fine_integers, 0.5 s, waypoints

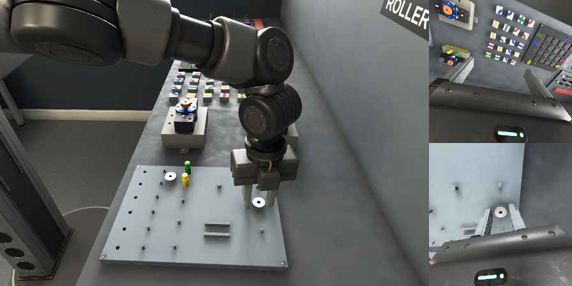R 667 -289 19, 0 0 -100, 100 8 0, 36. L 590 229 332, 0 0 -100, 0 100 0, 110. Base. Camera 573 -646 449, 2 79 -62, 100 -3 -2
66729,-28857,1915,21245,23123,4,3643,59040,22913,33167,2,-31407,2,11000,0,0,0

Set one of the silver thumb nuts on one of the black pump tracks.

66744,-28850,1975,21242,23113,9,43,59022,22917,33177,2,-31411,3,11000,6,0,-1
